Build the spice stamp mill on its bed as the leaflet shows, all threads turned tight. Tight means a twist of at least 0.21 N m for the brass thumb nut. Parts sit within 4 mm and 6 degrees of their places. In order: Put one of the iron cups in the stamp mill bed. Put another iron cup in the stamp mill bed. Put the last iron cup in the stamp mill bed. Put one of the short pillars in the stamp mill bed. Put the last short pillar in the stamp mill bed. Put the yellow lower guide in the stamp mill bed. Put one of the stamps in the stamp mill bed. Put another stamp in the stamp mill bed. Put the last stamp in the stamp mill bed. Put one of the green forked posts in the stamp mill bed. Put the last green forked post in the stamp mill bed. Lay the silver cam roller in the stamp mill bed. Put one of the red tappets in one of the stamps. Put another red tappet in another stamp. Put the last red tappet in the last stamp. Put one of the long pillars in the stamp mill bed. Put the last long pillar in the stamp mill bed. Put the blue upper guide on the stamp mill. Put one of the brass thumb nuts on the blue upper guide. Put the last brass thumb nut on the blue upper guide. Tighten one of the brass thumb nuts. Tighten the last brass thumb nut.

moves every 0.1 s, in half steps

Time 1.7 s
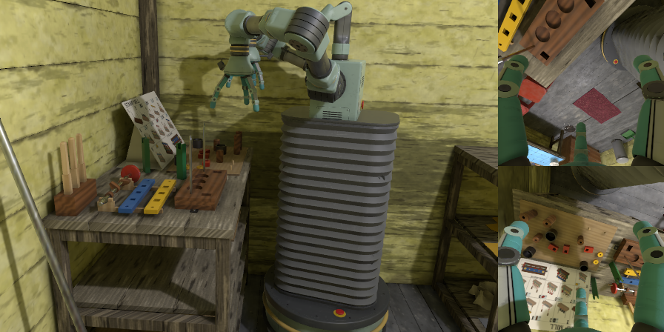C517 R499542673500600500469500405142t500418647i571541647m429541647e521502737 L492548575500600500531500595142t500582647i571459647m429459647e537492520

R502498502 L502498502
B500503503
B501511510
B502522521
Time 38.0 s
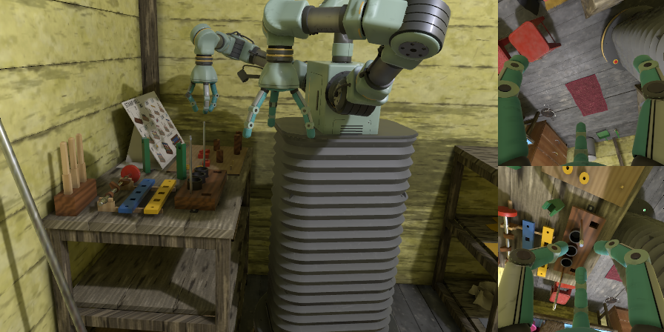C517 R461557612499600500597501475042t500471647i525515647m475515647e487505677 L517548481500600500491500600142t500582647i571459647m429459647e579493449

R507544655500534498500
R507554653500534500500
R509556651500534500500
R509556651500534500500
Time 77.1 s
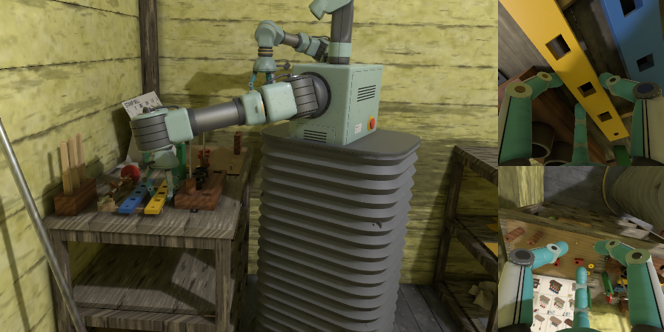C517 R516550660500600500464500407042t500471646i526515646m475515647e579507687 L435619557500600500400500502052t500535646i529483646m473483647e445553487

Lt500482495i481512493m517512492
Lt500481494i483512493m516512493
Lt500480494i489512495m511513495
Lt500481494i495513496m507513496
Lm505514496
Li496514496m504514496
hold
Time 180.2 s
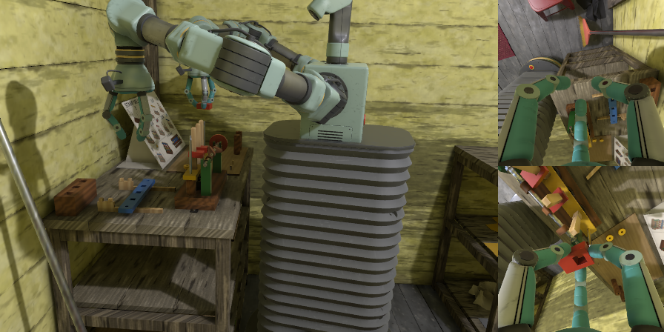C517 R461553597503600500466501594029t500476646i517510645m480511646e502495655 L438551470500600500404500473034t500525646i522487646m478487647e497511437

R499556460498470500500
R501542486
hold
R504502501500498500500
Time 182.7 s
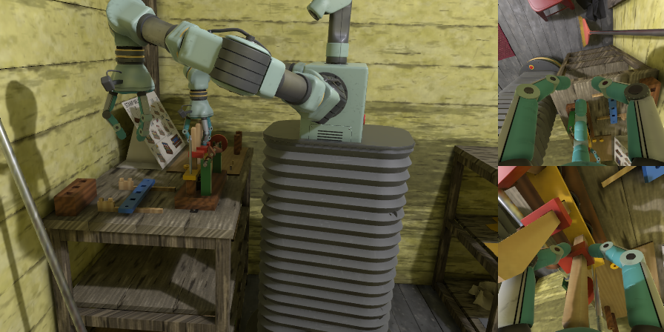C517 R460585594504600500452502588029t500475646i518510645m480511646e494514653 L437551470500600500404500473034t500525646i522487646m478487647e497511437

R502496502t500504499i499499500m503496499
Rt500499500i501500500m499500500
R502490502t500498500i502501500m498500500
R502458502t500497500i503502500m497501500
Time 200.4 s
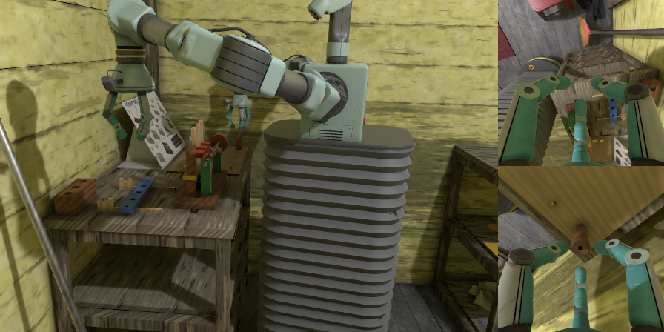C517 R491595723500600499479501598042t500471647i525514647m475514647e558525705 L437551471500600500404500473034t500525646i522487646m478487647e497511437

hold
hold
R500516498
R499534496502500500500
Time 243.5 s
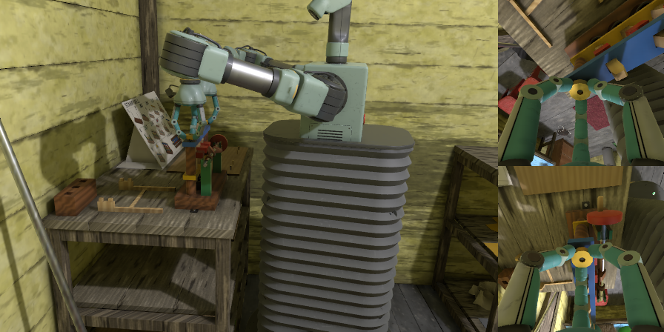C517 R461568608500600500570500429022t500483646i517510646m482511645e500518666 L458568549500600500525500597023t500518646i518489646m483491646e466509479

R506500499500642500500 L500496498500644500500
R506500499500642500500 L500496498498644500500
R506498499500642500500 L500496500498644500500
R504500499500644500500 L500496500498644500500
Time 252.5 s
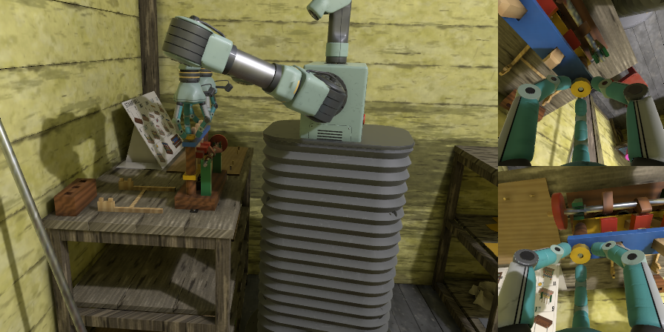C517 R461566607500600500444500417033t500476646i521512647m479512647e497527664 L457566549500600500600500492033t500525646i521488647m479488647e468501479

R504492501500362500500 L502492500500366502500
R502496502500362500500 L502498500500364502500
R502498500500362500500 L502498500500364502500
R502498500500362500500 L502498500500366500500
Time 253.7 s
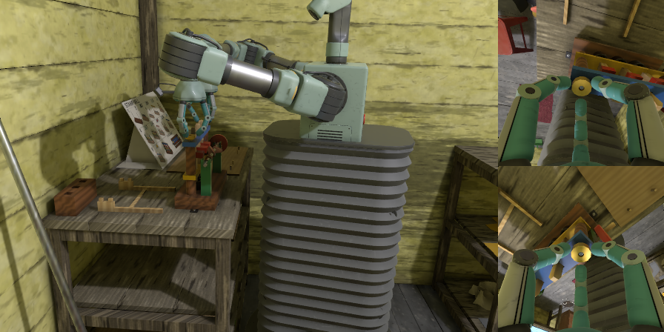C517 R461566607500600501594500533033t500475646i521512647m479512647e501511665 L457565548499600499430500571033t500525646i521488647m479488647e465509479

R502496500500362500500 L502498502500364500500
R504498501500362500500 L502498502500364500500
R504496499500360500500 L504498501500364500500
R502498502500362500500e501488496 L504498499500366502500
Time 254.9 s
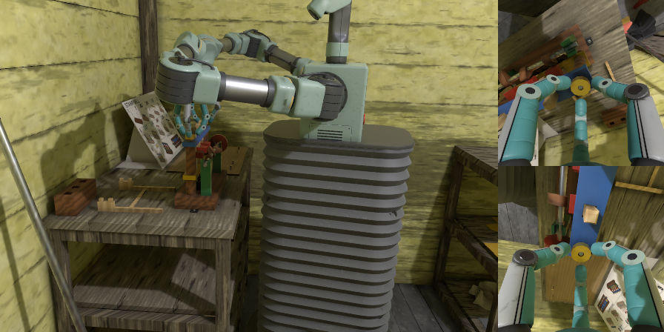C517 R461566608500600501405499530033t500475646i521512647m479512647e504501663 L457565549499600499508499400033t500525646i521488647m479488647e462523481

R502516500500386500500t500505500i496497500m504498500 L504518499500390500500t500495500i495503500m504503500
R502512500500430500500 L502512500500432500500
R504506499t500505500i496497500m504498500 Lt500495500i495503500m504503500
Rt500499500i499500500m504497500 Lt500501500i499500499m505502500
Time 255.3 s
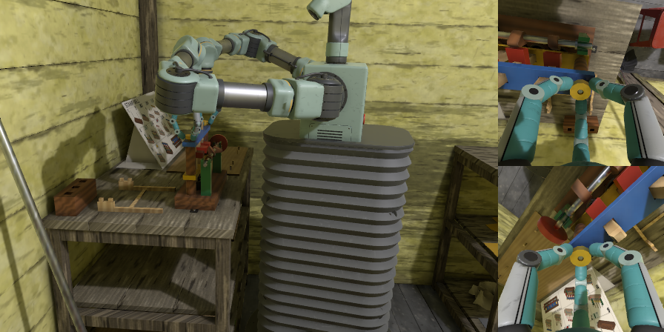C517 R461568607500600501402500479026t500479647i519511647m481511647e504501663 L457568549500600499555499416026t500521647i519490648m482490647e461528482

Rt500503499i495497498m505497498 Lt500497498i494503497m504502498
R502500502t500509496i488493494m512493494 L502500500t500491496i487507493m511506494
Rt500515493i482489489m518490489 Lt500488495i484508492m513508492
Rt500513494i483491491m516491491
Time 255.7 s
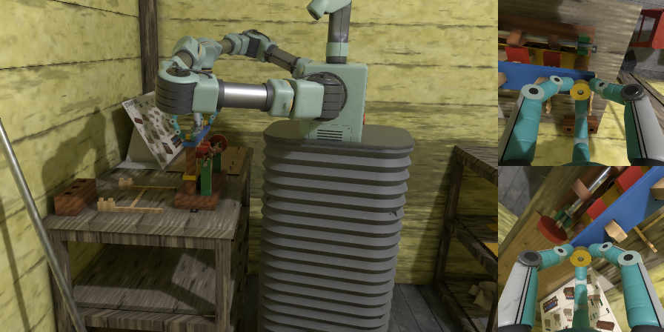C517 R461569607500600501402500479023t500481646i517510646m483510646e504501663 L457568548500600499555499416023t500520646i518491646m484491646e461528482

Rt500510496i487493493m513493493 Lm512507494
R502496502500508500500t500509496 L502498502500508500500t500490496
R502498502500546500500m512492494 L502498502500546500500
R502498500500590500500 L502498500500588500500
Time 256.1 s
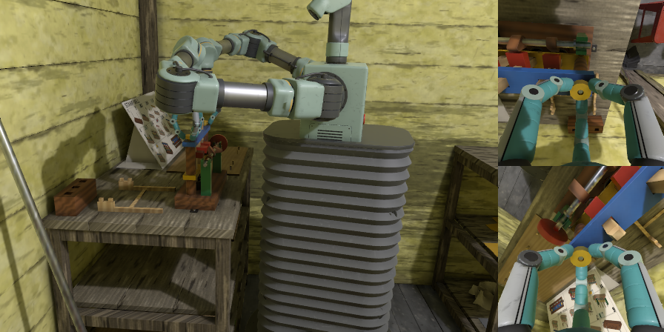C517 R461569607500600501400500493023t500481646i518510646m483510646e504501663 L457568549500600499542499409023t500520646i517490646m483492646e461528482

R502498500498624502500e492522503 L504498499500620500500
R504498499498636502500 L504498499500632500500i486510493m514505494
R504498501498640502500 L502498500500634500500
R504498499500640500500t500511496i485493493m513491493 L502498500500636500500
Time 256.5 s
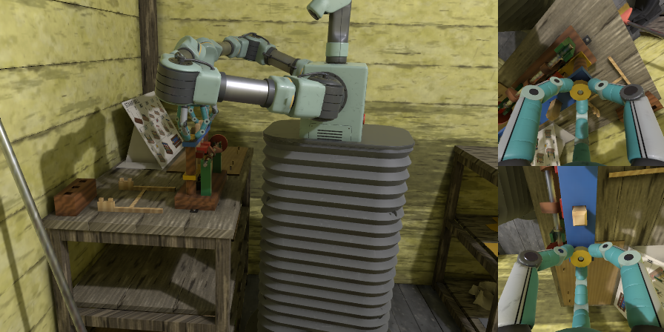C517 R461569608499600500426499567023t500481646i518510646m483510646e503505664 L457568549500600500467499406023t500519646i517489646m482492646e462522480

R502498500500640500500t500511495i484492492m514490492 L504498499500636500500
R502498500500638500500t500513494i482491491m516489491 L504498499500636500500
R502498500498638502500t500514494i481490490m517488490 L504498499498634500500t500489495i486512492m517505492
R504498499498638502500 L504498499498634498500t500487494i484513490m519506490
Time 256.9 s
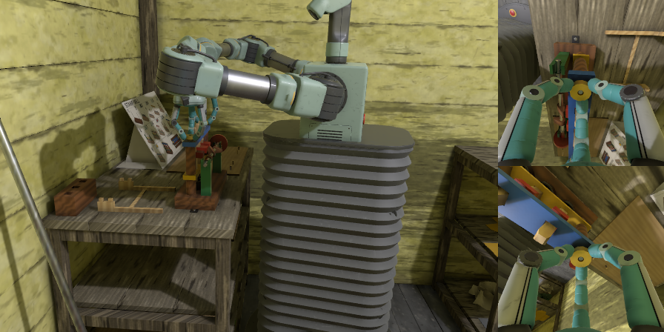C517 R461569608500600500500500600023t500481646i517510646m483510646e502507664 L457568549499600500409499460023t500519646i517490646m482492646e463518479

R504498499500640502500 L504498499498634498500t500486493i482514489m521507489
R504498499500640500500 L504498499500636498500
R502498500500640500500e492528501 L504498499500636500500t500486494
R502498500500638500500 L504498497500636500500
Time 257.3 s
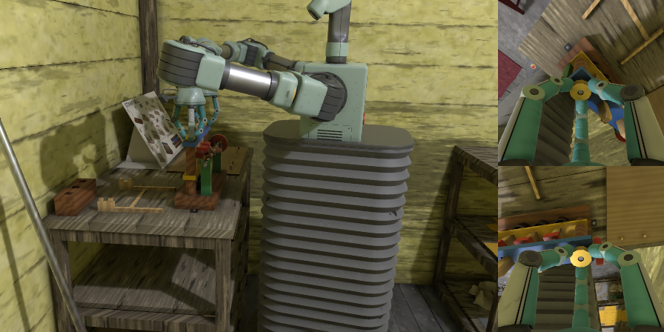C517 R461569608500600500574500567023t500481646i517510646m484510646e502510665 L457568549500600500408500539023t500519646i517490646m483492646e464513479

R502498500500638500500 L504498497500634500500
R502498500500638500500 L502498498500634498500
R502498500500640502500t500513494i483492491m515489491 L502498498500634500500
R502498500500640502500t500514493i481491490m516488490 L502498498500636500500
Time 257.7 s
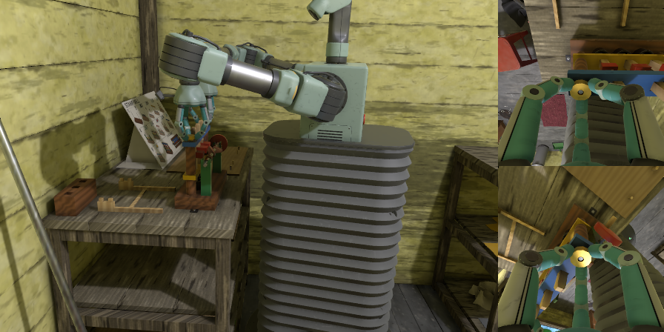C517 R461569608500600500599500490023t500481646i517510646m483510646e500515665 L457568549500600500465500593023t500520646i517491646m483492646e465510479

R502498500500640502500 L502498498500636500500
R502498500500638500500e489536496 L502498498498636500500i482514489m520505490
R502498500500638500500t500512495i484492492m514489492 L502498500498634500500
R502498500498638500500t500510495i486492493m512490493 L502498500498634500500
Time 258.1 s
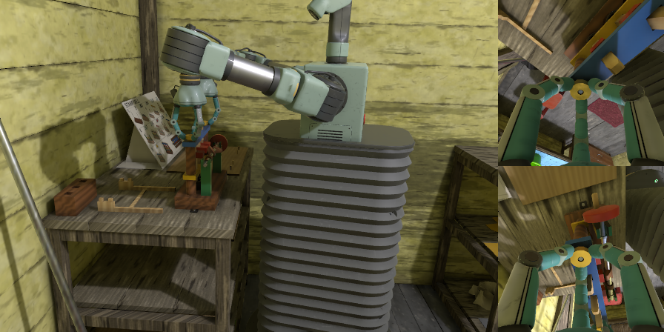C517 R461569608500600500559500419023t500481646i517511646m483510646e499520665 L458568549499600500544501590023t500520646i518491647m484491646e466506479

R502498500500638502500t500509496i487493494m511491494 L502498500500634498500
R502498500500638502500 L500498500500636498500t500488494i484511491m516505492
R502498500500640500500 L500498500500636500500t500490496i487510493m514503494
R502498500498640500500t500511495i485492492m513490493 L500498500500636500500t500489495i486510492m514504493
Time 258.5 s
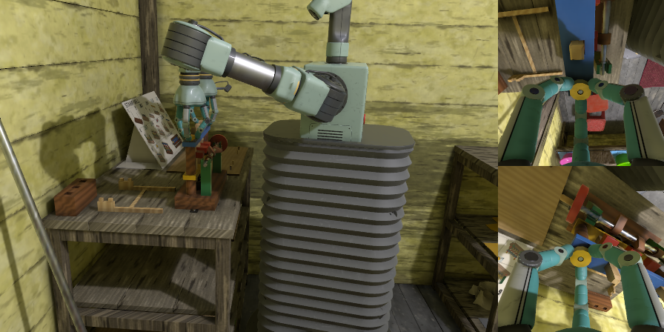C517 R461569608500600501480500402023t500481646i517510646m483510646e498526665 L457569548500600500595500530023t500520646i518491647m484491646e467504479

R502498500498640500500t500513494i483491491m515489491 L502498500500636500500t500488494i484511491m516505492
R502498500500630500500t500510495i486493493m512491493 L502498500498628500500t500490496i487509493m513505494
R502496500500592500500t500503498i495498498m504497498 L502496502500590500500t500497499i495503498m504502498
R502496500500548500500t500499500i501500500m499500500 L502496502500546500500t500501500i501500500m499500500
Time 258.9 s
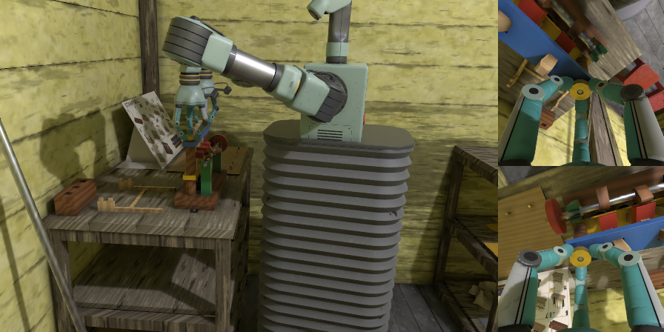C517 R461569607500600500422500438025t500480646i517510646m483510646e497531664 L457568548500600500593500464024t500520646i518490647m483491646e468501479

Rt500498500i502501500m498501500 L502496502500514500500t500502500i502499500m498499500
Rt500497500i503502500m497502500 Lt500503500i503499500m498498500
Lt500503500
Lm499498500
Li501499500m498499500
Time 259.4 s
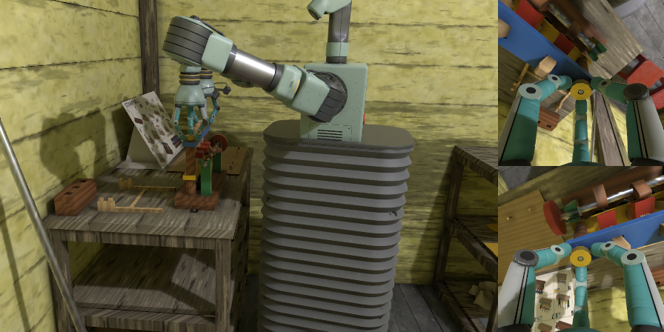C517 R461569607500600500420500440031t500476646i521512646m480512646e497531664 L457568549500600500592500461031t500524646i521489647m480489646e468501480

R502496502500492500500t500499500m499500500 L502496500500492500500i501499500m498499500
R502488502500454500500i501500500e500486498 L502488500500454500500
R502480502500408500500e502474502 L502480500500412500500i500499500
R502480500500374500500 L504480499500378502500
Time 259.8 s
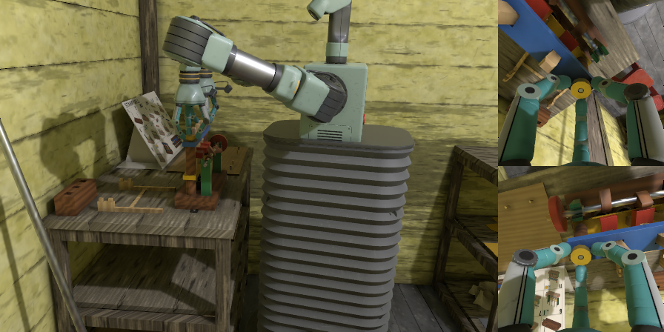C517 R461567608500600500436500423033t500476646i521512646m479512646e497529664 L457567549500600499598500482033t500525646i522488647m479488646e468501480

R504486499500364500500 L504486499500368502500
R504494499500362500500 L504496499500366500500
R502498502500362500500 L502498500500366500500
R502498502500362500500 L502498502500364500500
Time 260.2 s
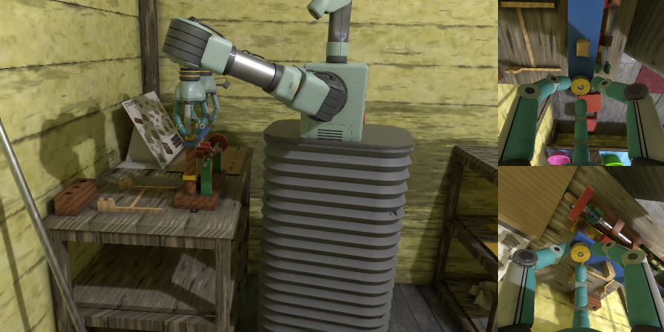C517 R461566607500600500513500401033t500475646i522512646m479512646e499522665 L457566548500600499581500558033t500525646i522488647m479488646e467503479

R502498500500362500500 L502498502500364502500
R504498499500362500500 L502498502500364502500
R502498500500362500500 L502498500500366502500
R502498502500362500500 L502498500500366502500
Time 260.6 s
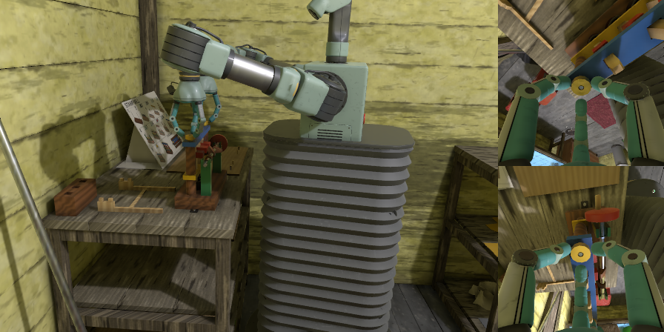C517 R461566607500600500582500443033t500475646i522512646m479512646e500516665 L457566549500600499513501599033t500525646i522488647m479488646e466505479

R502498502500362500500 L502498500500366502500
R502496502500360500500e504482497 L504498501500364500500
R502496500500360500500 L504498499500364500500
R502496500500362500500 L502496502500364500500
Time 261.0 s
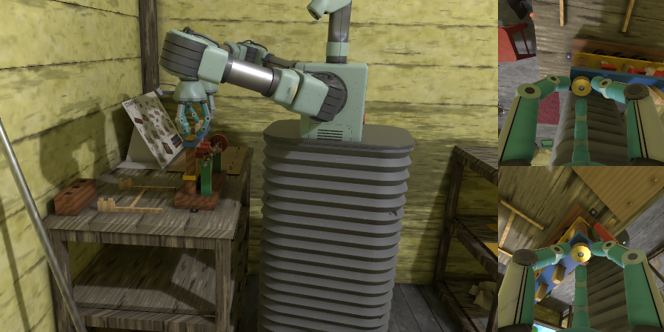C517 R461566608500600500597500523033t500475646i522512646m479512646e501512665 L457566549500600499437500578033t500525646i522488647m479488646e465509479

R502498500500362500500 L502498500500366502500
R504498499500362500500 L502498500500366502500
R504498499500360500500 L502498500500366502500
R504496499500362500500 L502498500500364500500
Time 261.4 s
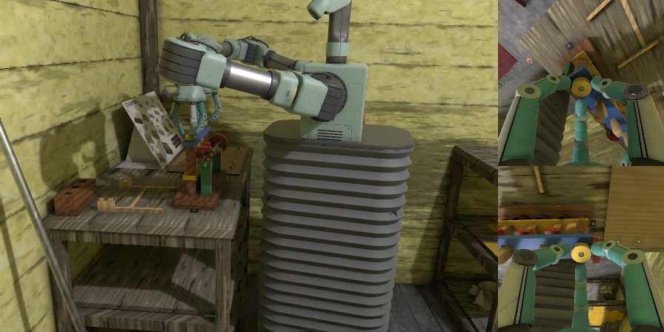C517 R461566607500600500549500587033t500475646i522512646m479512646e502508665 L457566548500600499400500508033t500525646i522488647m479488646e464512479

R502498502500362500500 L502496502500364502500
R502498502500362500500 L504498501500364500500
R502498502500360500500 L504498501500366502500
R502498500500360500500 L502498502500366500500
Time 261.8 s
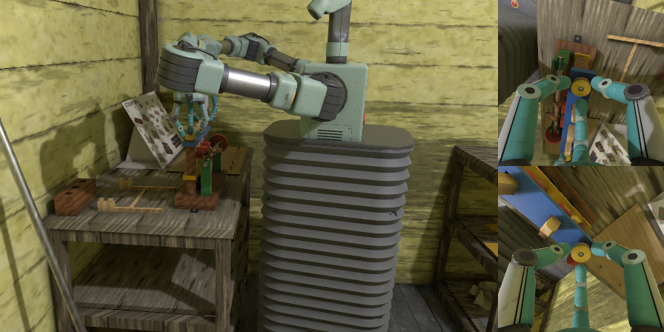C517 R461566608500600500468500595033t500475646i522512646m479512646e503504664 L457566548500600499426499433033t500525646i522488647m479488646e463516479

R502498500500362500500 L502498502500366502500
R502496500500362500500 L502498500500366502500
R502498502500362500500 L502500500500366502500
R504506501500360500500 L502506500500364500500
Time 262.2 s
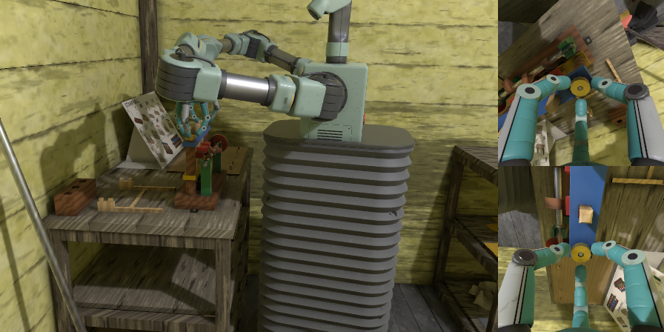C517 R461566608500600500408500540033t500475646i522512646m479512646e504502664 L457566548499600499497499400033t500525646i522488647m479488646e462521480

R502516500502368500500t500503500i497498500m503498500 L504514501502372500500t500496500i495502499m503502500
R504516499502408500500t500504500i496498500m504498500 L504516499500410500500m504502500
R502510500500452500500i496498500 L502510500500454500500t500495500i495503500
Rt500499500i496498500m504498500 L502502500t500495500i499501500m504502500
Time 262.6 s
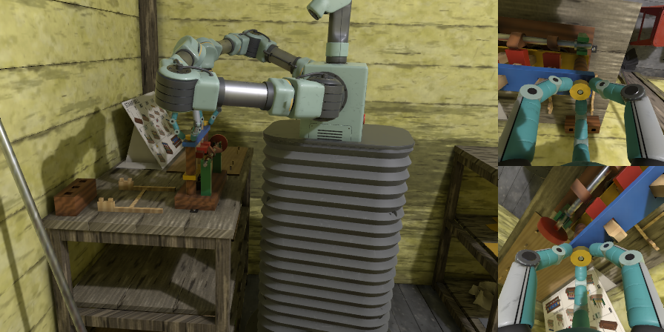C517 R461569607500600501402500480027t500478646i518511647m481511647e504501663 L457568548500600499554500416027t500521647i519489647m481489646e461527481

Ri496498500m500501500 Lt500501500i500499500m502501500
Rt500505498i494496497m506496497 Lt500495498i492504496m507504497
Rt500511496i487493493m513493493 Lt500490495i485508493m513508493
Rt500512496i486492492m515492493 Lt500489495i485508493
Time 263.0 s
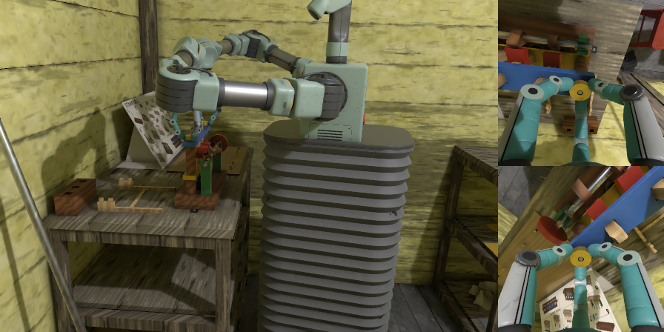C517 R461569607500600500402500479024t500479646i517509646m483509646e504502663 L457569548500600499555499416024t500519646i518490646m483490646e461527481

R502498500500508500500t500510497m513493494 L502498500500508502500
R502498500500546500500i487493493 L502498500500546500500
R502498500500592500500t500509496e494516501 L502498500500588500500m513507494
R502498500500626500500 L502498500500620500500
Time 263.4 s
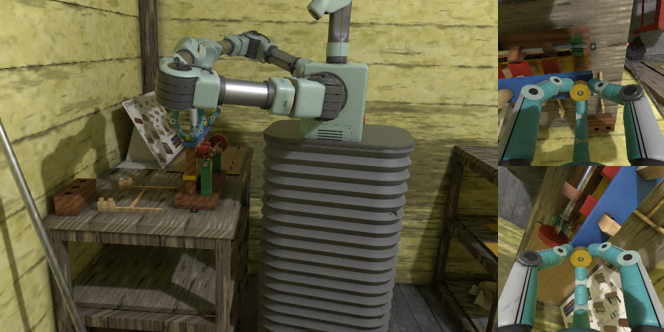C517 R461569607500600500401500512023t500480646i517509646m483510646e503502663 L457569548500600499526499403023t500519646i517490646m482491646e461525481

R502498502500636500500 L502498500500632500500
R502498502500638502500 L502498500500634500500
R502498502500638502500i487495494 L502498502500636500500
R502498500500640502500 L502498502500636500500
